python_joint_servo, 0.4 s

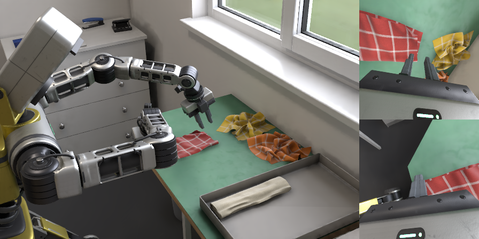R joints 87 3 -102 80 -86 45 -9, 440 165 17, 6 55 -83, 99 -10 0, 0. L joints 99 8 -113 46 100 -68 -49, 653 99 80, 31 2 -95, 95 4 31, 28. Torso joints 299. Base. Camera 20 -1078 875, 35 79 -50, 90 -44 -5
right.servo_j([1.518, 0.054, -1.776, 1.399, -1.496, 0.779, -0.164])
right.gripper.move(0.000)
left.servo_j([1.736, 0.138, -1.964, 0.811, 1.741, -1.181, -0.864])
left.gripper.move(0.028)
torso.move(0.299)
base.move(0.000, 0.000, 0.000)

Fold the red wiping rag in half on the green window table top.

right.servo_j([1.514, 0.051, -1.779, 1.393, -1.495, 0.781, -0.167])
left.servo_j([1.775, 0.186, -1.962, 0.904, 1.710, -1.158, -0.815])
